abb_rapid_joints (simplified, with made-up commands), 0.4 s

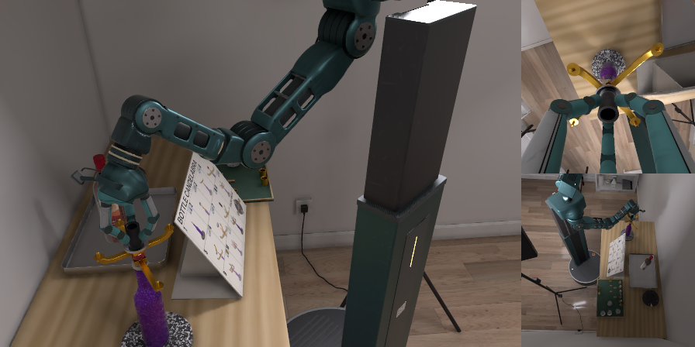R joints -80 47 81 10 -89 169, 164 565 350, -1 0 -100, 7 -100 0, 22, tips 0 -20 152, 17 10 152, -16 9 152. Torso joints 759. Base. Camera -511 856 901, 61 -59 -52, -70 -71 -2
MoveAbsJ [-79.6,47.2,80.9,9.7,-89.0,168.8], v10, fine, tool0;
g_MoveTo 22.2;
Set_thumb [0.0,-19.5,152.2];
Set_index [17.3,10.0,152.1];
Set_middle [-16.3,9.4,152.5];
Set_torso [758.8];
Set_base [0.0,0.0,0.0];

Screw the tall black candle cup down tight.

MoveAbsJ [-76.1,51.3,72.0,30.5,-95.7,138.3], v300, fine, tool0;
g_MoveTo 27.0;
Set_thumb [0.0,-21.4,151.8];
Set_index [18.9,11.3,152.1];
Set_middle [-18.6,10.6,151.6];
